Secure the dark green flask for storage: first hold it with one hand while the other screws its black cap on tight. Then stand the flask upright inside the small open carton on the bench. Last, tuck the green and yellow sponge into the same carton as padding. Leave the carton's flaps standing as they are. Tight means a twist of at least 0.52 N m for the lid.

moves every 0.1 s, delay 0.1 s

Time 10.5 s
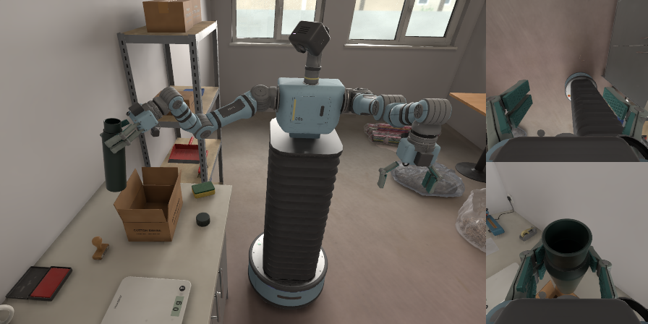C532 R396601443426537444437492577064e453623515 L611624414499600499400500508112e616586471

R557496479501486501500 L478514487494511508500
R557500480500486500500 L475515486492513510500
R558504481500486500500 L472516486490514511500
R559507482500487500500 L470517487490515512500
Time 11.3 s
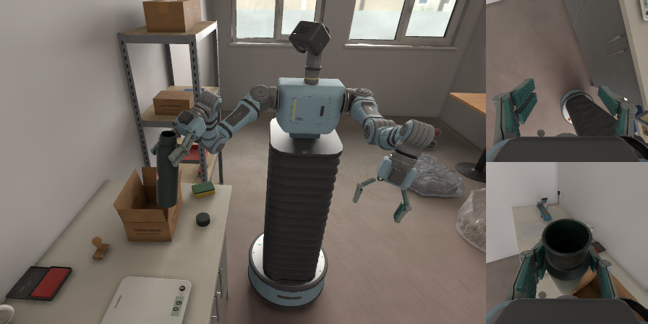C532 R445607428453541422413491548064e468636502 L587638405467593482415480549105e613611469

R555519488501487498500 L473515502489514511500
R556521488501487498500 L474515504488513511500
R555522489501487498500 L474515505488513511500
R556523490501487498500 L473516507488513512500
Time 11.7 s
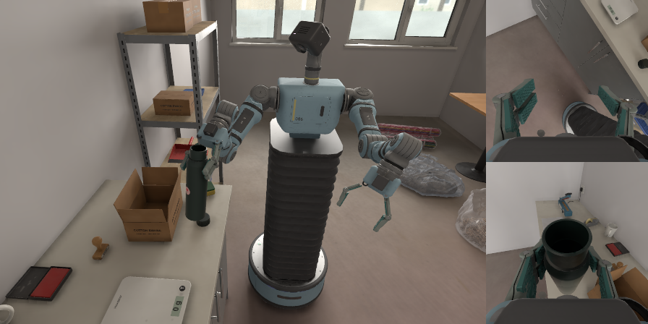C532 R464615423465543417407492535064e477642499 L578643405452584476427478565105e612622471

R555523491502487498500 L474515509489513512500
R554524491502487498500 L474514510488513512500
R554524492502487497500 L475514511488512511500
R553524493502487497500 L474514512488512511500
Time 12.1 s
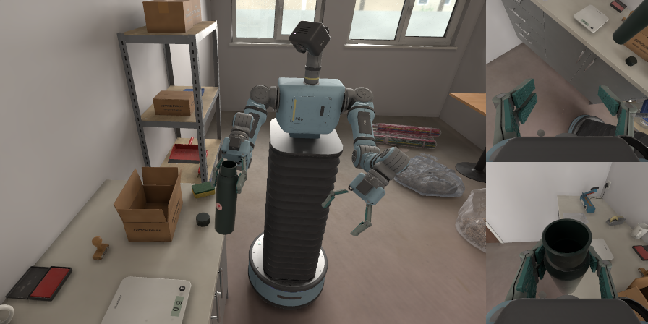C532 R489627418483546413401494516064e497653497 L565650409433569473446481582105e610639478

R554525494502486497500 L473513514487512512500
R554525495502487497500 L473512514487512512500
R554525495502487497500 L473512515487512512500
R553524496502487498500 L474512516488511511500
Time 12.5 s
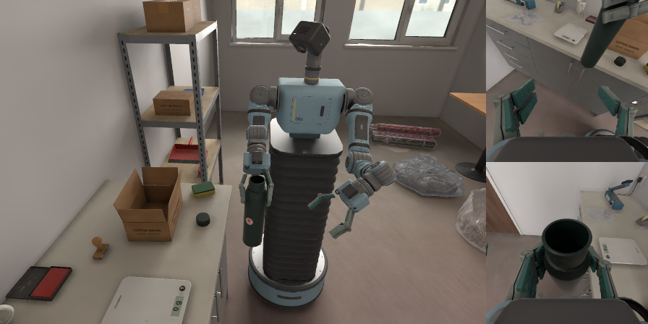C532 R511638415500548412400497498064e514659500 L554656414419553474464490593105e608649484

R550523496502488498500 L475511516488510511500
R543519498502490498500 L478509514490508509500
R527512499502493498500 L486505509493505506500
R512504501 L494502505
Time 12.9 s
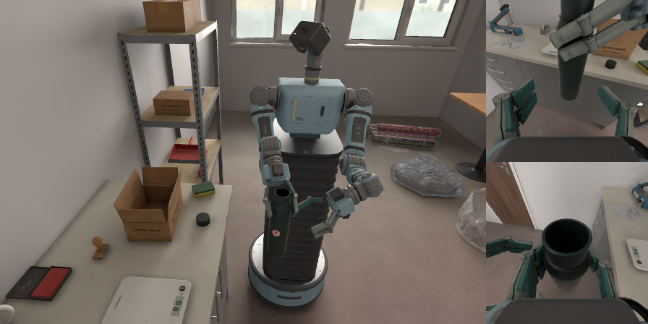C532 R528647413513550414401500485064e526662504 L545660419411539477475500597105e605654490

L499500502500501501500
hold
R500498501
hold
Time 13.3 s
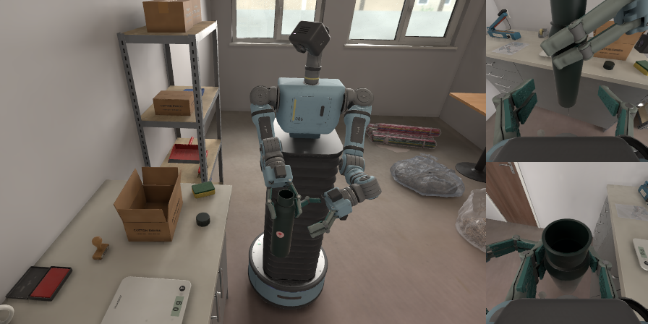C532 R528647413514550415401500484064e526661504 L545660420410538478476499597105e605654490

hold
hold
hold
R501497502 L500499502
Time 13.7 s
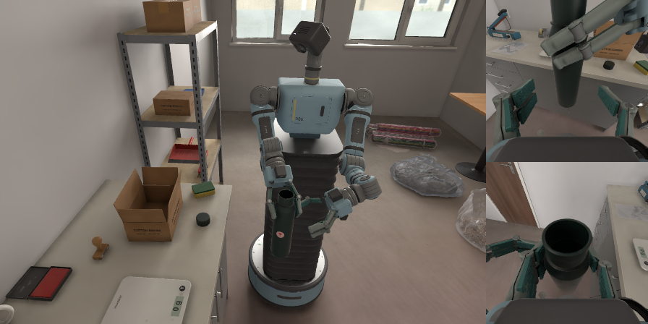C532 R528647413514550415401500484064e526661504 L545660420410538478476499597105e605654490

hold
hold
hold
L489505498499500500500
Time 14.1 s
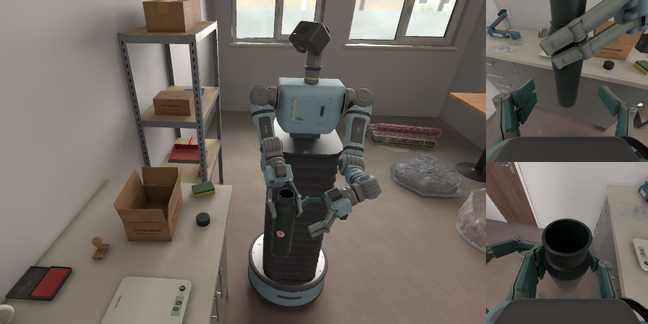C532 R528646414514550415401500484064e526661504 L545660420410538478476499597105e605654490

L478510496
L471513495499500500500
L470512495
L475510495
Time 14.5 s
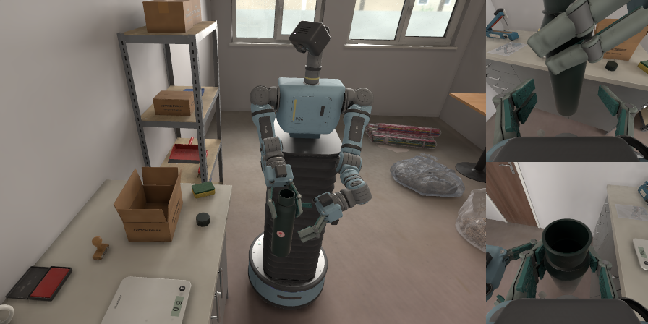C532 R528647414514550415401500484064e526661504 L536664418410537478477500597105e601652489

L479508496
L483506497
L487504497
L493502499
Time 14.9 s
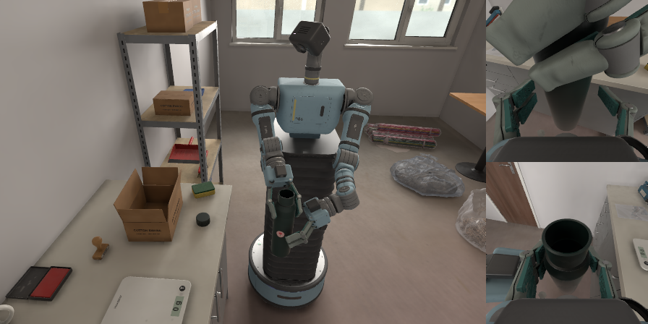C532 R528647414514550415401500484064e526661504 L527668416410537478477500597105e596646486

hold
hold
L500499500500500500460
L500500500500500500460
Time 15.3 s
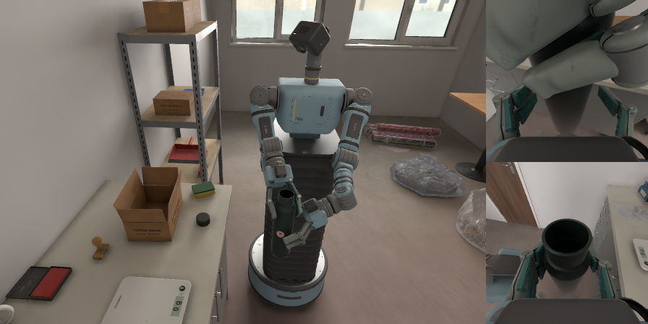C532 R528647414514550415401500484064e526661504 L526668416410538478476501597105e596646486

L501500501500500500460
L501499501
hold
hold
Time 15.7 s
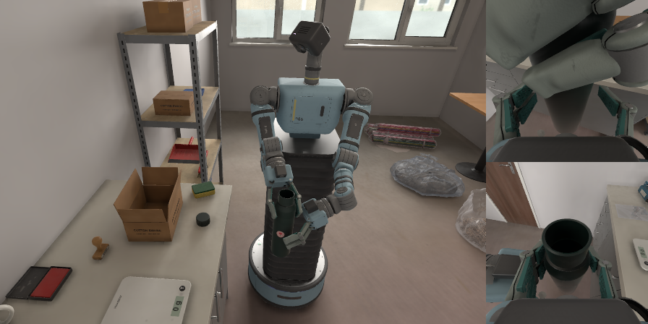C532 R528647414514550415401500484064e526661504 L526668416410538478476500597104e596645486

hold
L500500501500500500460
L500500501500500500465
hold
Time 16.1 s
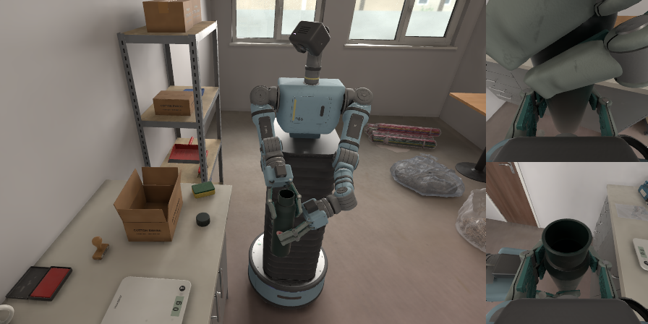C532 R528647414514551415401500484064e526661504 L526668416410538478476500597063e596645486

hold
hold
hold
hold
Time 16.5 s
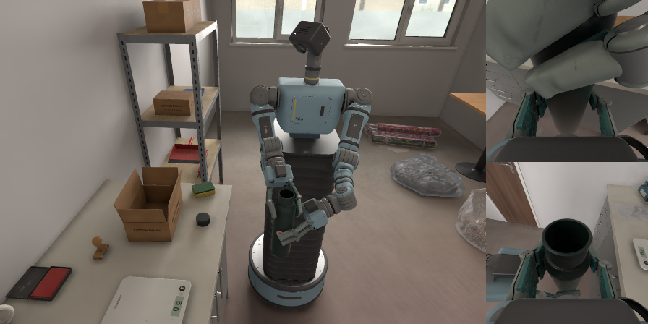C532 R528647414514551415401500484064e526661504 L526668416410538478476500597063e596645486

R500499501499500500532
hold
hold
hold
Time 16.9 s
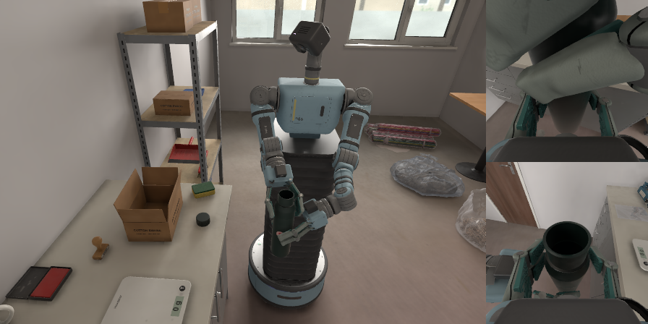C532 R528646414514550414401500484093e526661504 L526668416410538478476500597063e596645486

hold
R501500501
R500497506
R498492514
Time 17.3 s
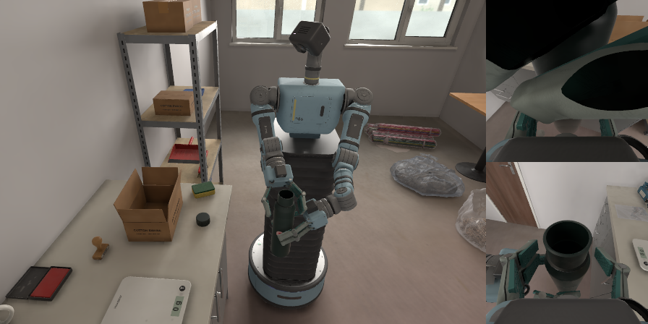C532 R528646414514550414401500484096e526662504 L526668416410538478476500597063e596645486

R496486524
R495481533
R492481538501499501500
R486484541502498502500
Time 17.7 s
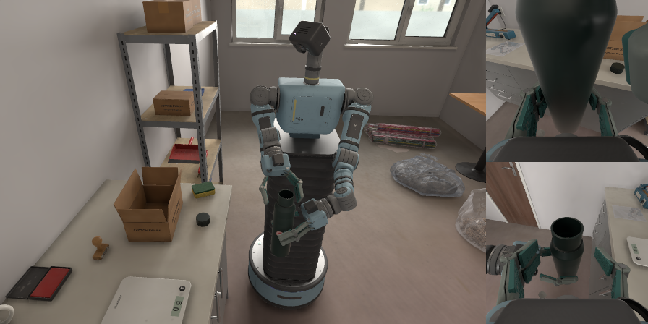C532 R526639427514550414401499484096e526663505 L526668416410538478477500597063e596645486

R477495535504496506500
R467509527507493510500
R461520518510491512500
R459524513512491512500
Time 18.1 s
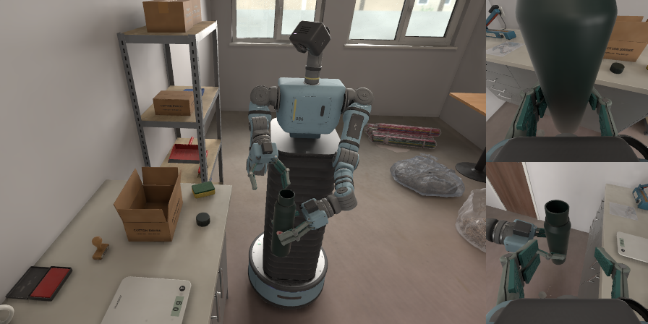C532 R514641438514558420404489475096e503664507 L526668416410538478476500597063e596645486

R459525512514491512500
R460524513514492512500
R461522514514492512500
R461521514514491512500
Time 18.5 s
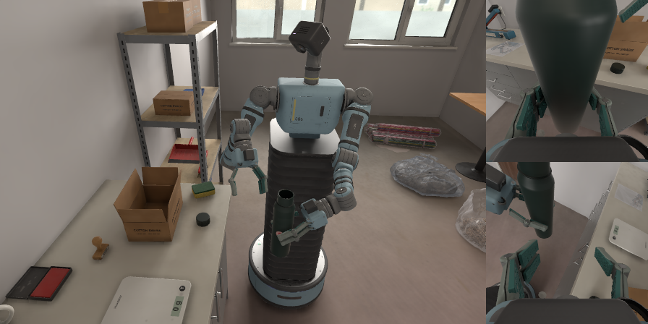C532 R498652443512574434410480461096e479658514 L526668416410538478476500597063e596645486

R458522514515491512500
R456522515514491511500
R456522517514491510500
R455524519514491511500
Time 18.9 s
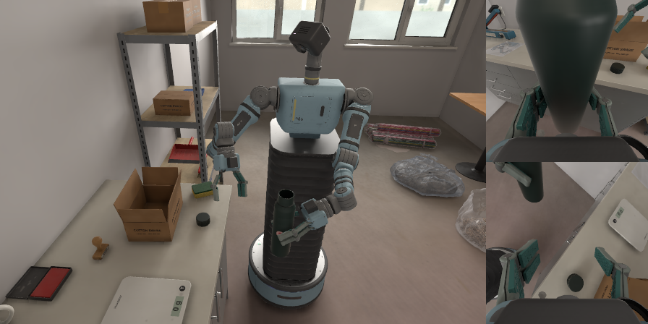C532 R480661448508587452420477444096e466651520 L526668416410538478476500597063e596645486

R455526520514491511500
R457528519514491510500
R461532518513492509500
R470533515510494507500
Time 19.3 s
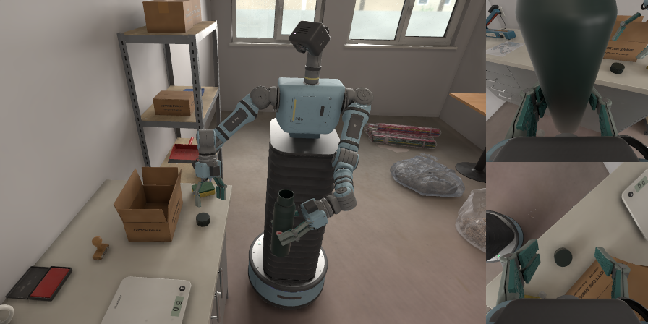C532 R462673456502595470432480430096e460648525 L526668416410538478476500597063e596645486

R480527511506496505500
R490516507503498503500
hold
R501500501
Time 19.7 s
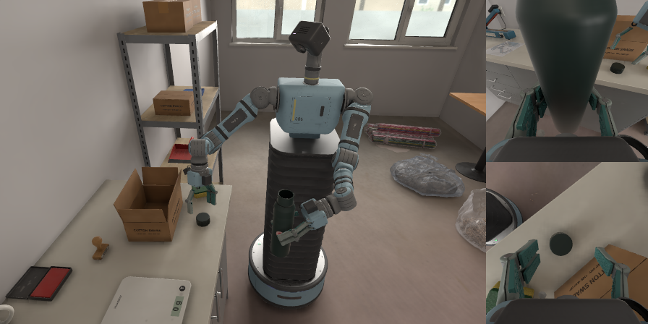C532 R456680459499597476436481426096e460649528 L526668416410538478476500597063e596645486

R501499500500500501500
hold
hold
R500509500504500500500
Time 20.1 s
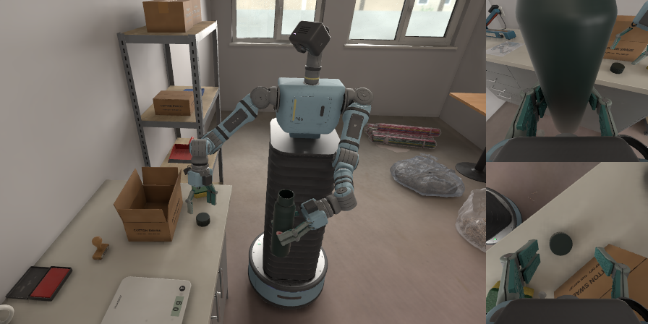C532 R456680458499597476436481426096e460649527 L526668416410538478476500597063e596645486

R501518500508500500500
R501523501511500499500
R501523501511500500500
R502520501510500500500
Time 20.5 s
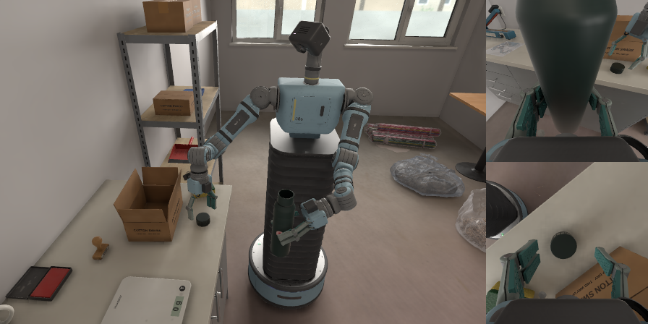C532 R456689458500599489436492424096e467652520 L526668416410538478476500597063e596646486

R502517502508501500500
R501513502506501500500
R501509501504500500500
R500505501503500501500
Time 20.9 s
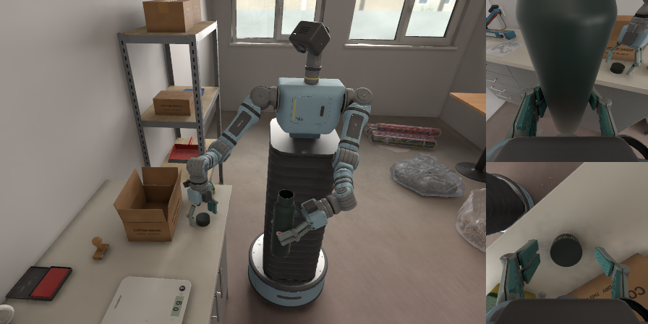C532 R456695459501600499436500424096e471653515 L526668416410538478476500597063e596645486

R500502501501500501500
hold
R501499501500500500460
R501499501500500500460
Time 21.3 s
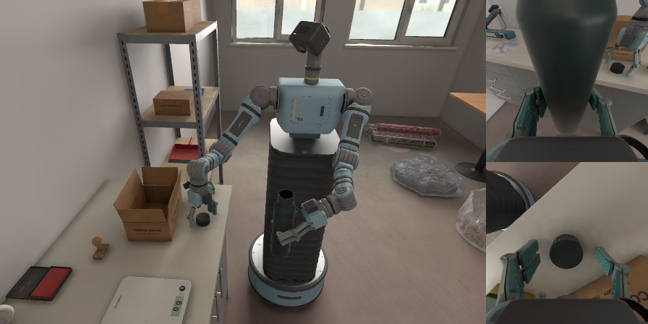C532 R456696459500600500436500424096e472653515 L526668416410538478476500597063e596645486

R500499501500500500460
R500499501500500500460
R500499500500500500471
hold
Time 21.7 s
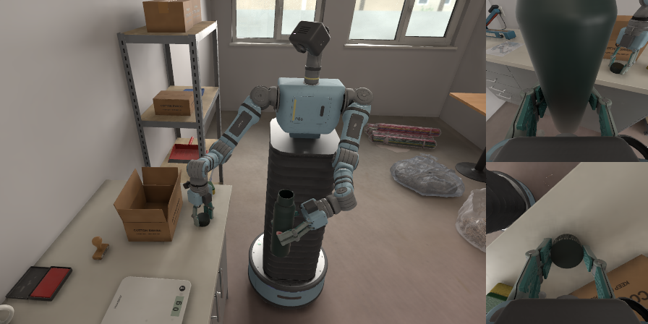C532 R456696459500600501436501424052e472653515 L526668416410538478476500597063e596645486

R501498501499500500500
R501492501496500500500
R501485500493499501500
R503478497491497501500
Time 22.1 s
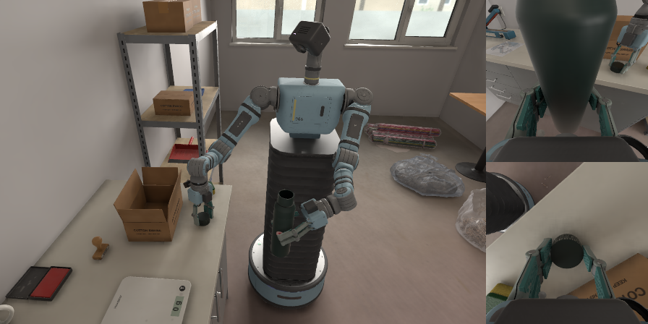C532 R456693458499600495436496423052e470653517 L526668416410538478477500597063e596645486

R506475494490494500500
R512476490490489500500
R517479486490485500500
R520483485491483501500
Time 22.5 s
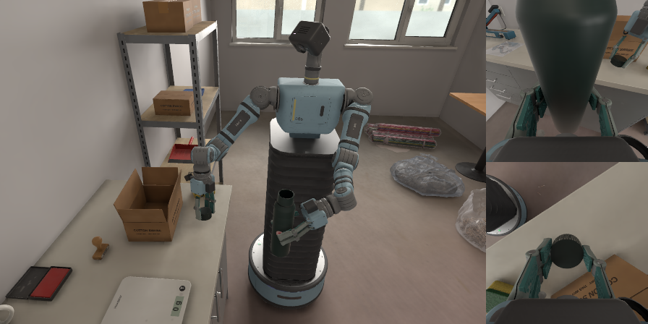C532 R461683455500598481447484417052e468652519 L526668416410538478476500597063e596645486

R522485484492482501500
R523486485492482501500
R524487485492482501500
R524488486492482502500
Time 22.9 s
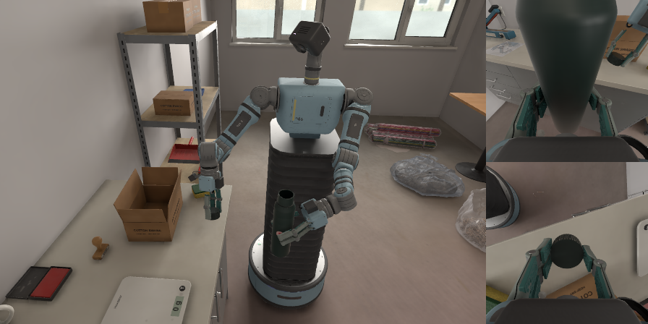C532 R470678448504596471470473408052e471654516 L526668416410538478476500597063e596645486

R524488486493482502500
R525488486493481502500
R525488486493481502500 L501499500
R525489487493482502500 L504503499499499499500
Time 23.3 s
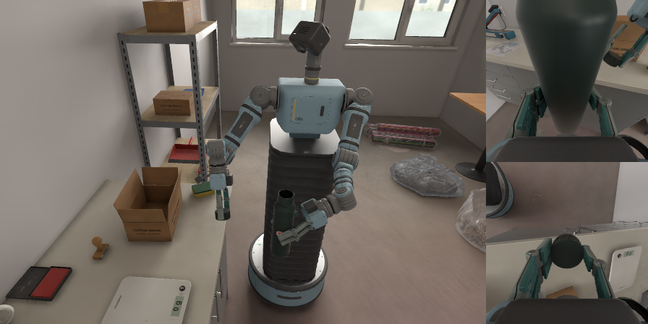C532 R479673443508593464493465407052e475655513 L526668416410538478476500597063e596645486

R525489487493482502500 L507508497498498497500
R526489487493482502500 L510513495497497496500
R526489487493482502500 L513516494496496495500
R526489488493482502500 L515520493495495494500
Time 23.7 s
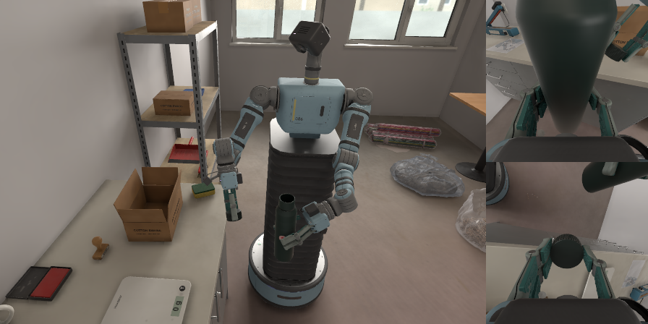C532 R490669436516589458521456413052e483655507 L530674414413541473473505596063e597647487

R527489488493481502500 L516522492495494494500
R527488488492482502500 L517525492495494493500
R526488488493482502500 L518524492495494492500
R527488489493482503500 L519525493494494492500
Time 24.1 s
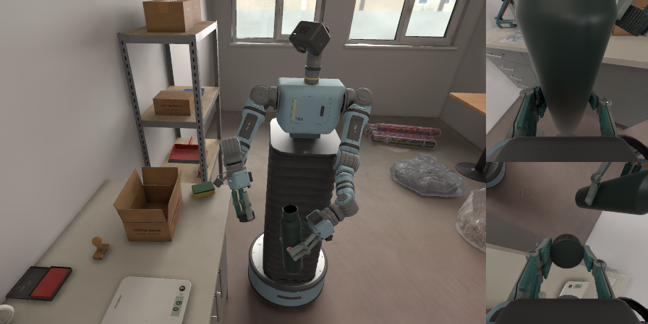C532 R501664431524586455544449426052e490655502 L536684410420547463466516593063e598651489

R527489489493482503500 L518522493494494493500
R527489490493482502500 L516520494495495494500
R528489490493482502500 L515518495496495494500
R528489490493482503500 L512515496497496495500
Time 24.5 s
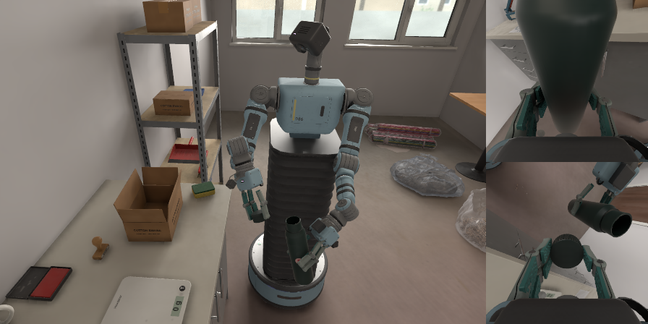C532 R511660427532583455561446443052e495653498 L542692407427551455462525589063e600653491

R528489491493482503500 L510510497498497496500
R527490492494482503500 L506504499499498497500
R527491492494482503500
R525491493495484503500 L500499501
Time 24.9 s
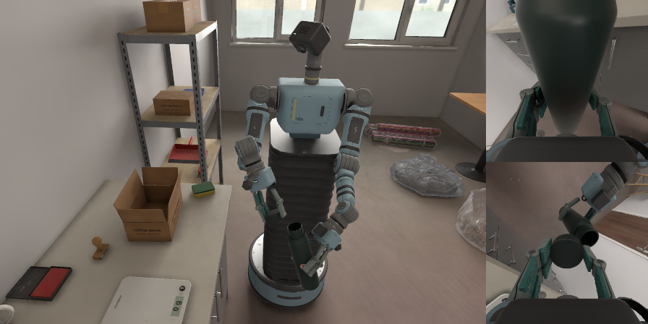C532 R524656422540581458578445469052e504649492 L546696406432553450460529587063e600655492

R522493495495486503500
R518495497496489503500
R514496498497492502500
R508497500499495501500
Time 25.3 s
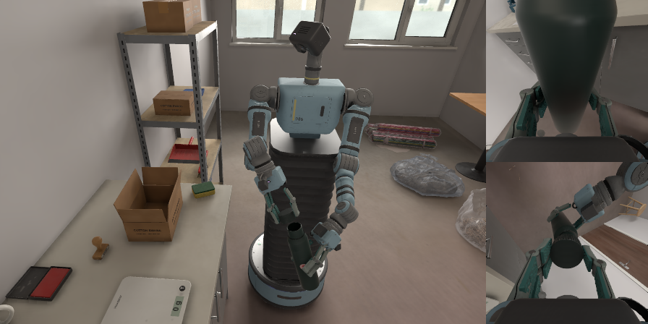C532 R532654420544581460584447486052e510646489 L546697406431553450460529587063e600655492

hold
R500499501
hold
hold
